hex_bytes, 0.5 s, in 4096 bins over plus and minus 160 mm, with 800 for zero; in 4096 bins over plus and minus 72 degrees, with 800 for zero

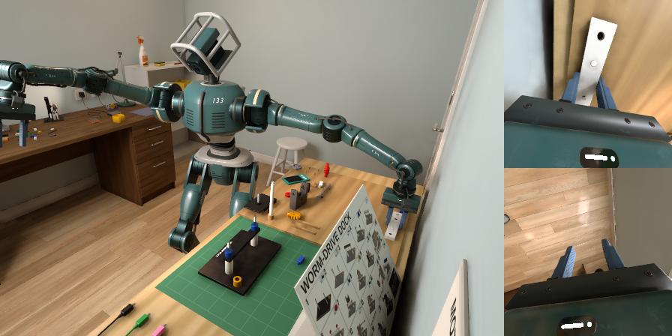R -723 343 874, -14 96 -23, -50 -27 -82, 50. L 513 616 885, 0 100 1, -85 -1 53, 31. Base. Camera 637, 1 42 91, 100 -3 0

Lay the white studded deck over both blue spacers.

8008008008008008008B685D855596800800800FC9800800800
